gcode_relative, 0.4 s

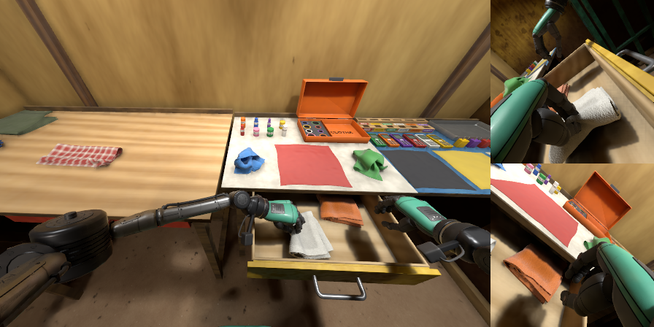R 423 -408 821, 35 1 -94, 93 6 35, 20, tips 15 29 124, 21 64 126, 4 64 126, -12 65 121, -28 67 109. L 418 -154 748, -2 -42 -91, 3 91 -42, 3, tips 14 -39 124, 18 -57 126, 3 -56 125, -13 -49 122, -28 -51 109. Base. Head 0 32. Camera 165 0 1260, 75 0 -66, 0 -100 0

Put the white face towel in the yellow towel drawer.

T2 G91 G1 X-0.6 Y1.5 Z-2.7 A0.4 B-0.1 C0.0 S0.0
